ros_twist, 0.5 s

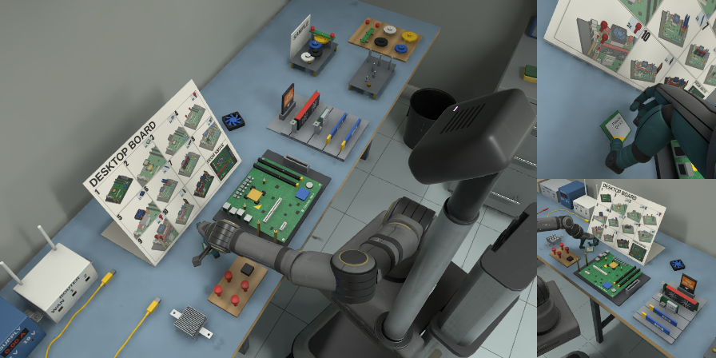R 424 332 13, -1 0 -100, 98 -22 -1, 32, tips 13 9 91, 13 70 92, 5 37 62. Base. Camera -167 651 1157, 45 -41 -79, -67 -74 0

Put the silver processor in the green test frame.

twist: {linear: {x: -0.005, y: 0.001, z: 0.004}, angular: {x: 0.00, y: 0.00, z: 1.56}}
gripper: {position: 0.031}
thumb: {thumb_x: 0.000, thumb_y: 0.000, thumb_z: 0.000}
index: {index_x: 0.000, index_y: -0.002, index_z: 0.000}
middle: {middle_x: 0.000, middle_y: 0.000, middle_z: 0.000}
cmd_vel: {linear: {x: 0.000, y: 0.000}, angular: {z: 0.000}}
